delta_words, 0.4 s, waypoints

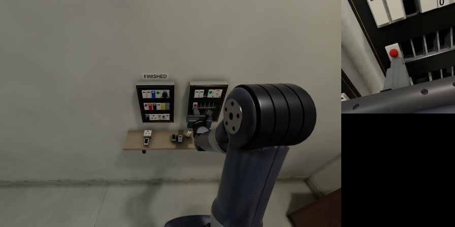R 132 436 559, -1 4 100, 100 0 1, 0. Base. Camera 1459, 0 64 77, 100 0 0

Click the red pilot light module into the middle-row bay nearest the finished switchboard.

R up 2 away 13 B500500500
